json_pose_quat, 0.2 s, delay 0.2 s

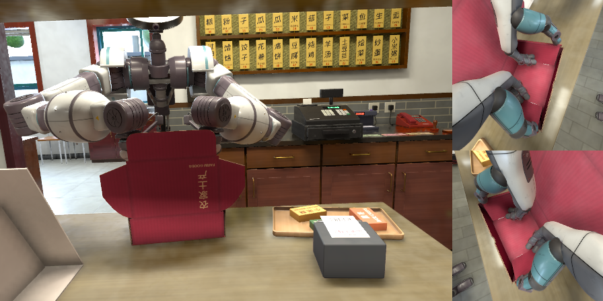R 719 -61 79, -53 -20 -82, 71 44 -56, 72, tips 21 12 153, 30 104 155, 6 105 154. L 721 112 74, -40 32 -86, -58 63 51, 61, tips 22 -19 153, 30 -100 155, 6 -101 154. Base. Camera 1620 1 386, -96 18 -19, 19 98 -4
{"right": {"position": [0.719, -0.061, 0.079], "rotation": [0.189, -0.479, -0.826, 0.228], "gripper": 0.072, "thumb": [0.021, 0.012, 0.153], "index": [0.030, 0.104, 0.155], "middle": [0.006, 0.105, 0.154]}, "left": {"position": [0.721, 0.112, 0.074], "rotation": [0.130, 0.359, -0.895, -0.231], "gripper": 0.061, "thumb": [0.022, -0.019, 0.153], "index": [0.030, -0.100, 0.155], "middle": [0.006, -0.101, 0.154]}, "base": [0.000, 0.000, 0.000]}

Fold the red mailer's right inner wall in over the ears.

{"right": {"position": [0.720, -0.066, 0.074], "rotation": [0.200, -0.504, -0.807, 0.233], "index": [0.030, 0.104, 0.154], "middle": [0.005, 0.104, 0.155]}, "left": {"position": [0.731, 0.122, 0.075], "rotation": [0.179, 0.448, -0.841, -0.245], "gripper": 0.074, "thumb": [0.021, -0.012, 0.153], "index": [0.030, -0.104, 0.155], "middle": [0.005, -0.108, 0.155]}}
